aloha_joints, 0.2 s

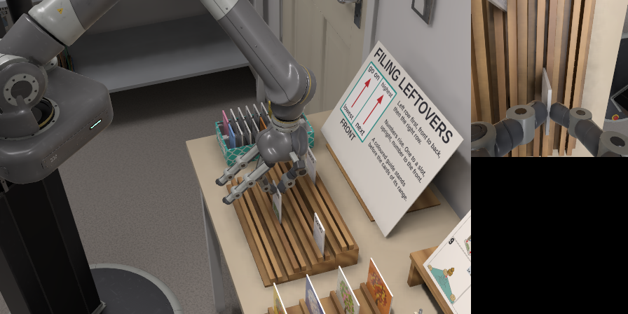R joints -69 57 -48 101 33 62 113, 502 285 917, -8 -8 -99, -66 -75 11, 0, tips 0 -14 176, 30 124 158, 0 9 178, -30 124 158. Torso joints 858. Base. Camera 1039 -619 1946, -43 61 -67, 84 54 -5
[-1.202, 0.992, -0.835, 1.764, 0.568, 1.081, 1.965, 0.00, 0.000, -0.014, 0.176, 0.030, 0.124, 0.158, 0.000, 0.009, 0.178, -0.030, 0.124, 0.158, 0.858, 0.000, 0.000, 0.000]

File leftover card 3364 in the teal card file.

[-1.237, 0.938, -0.872, 1.768, 0.502, 1.138, 1.986, 0.00, 0.000, -0.006, 0.172, 0.030, 0.117, 0.164, 0.000, -0.004, 0.172, -0.030, 0.116, 0.165, 0.858, 0.000, 0.000, 0.000]
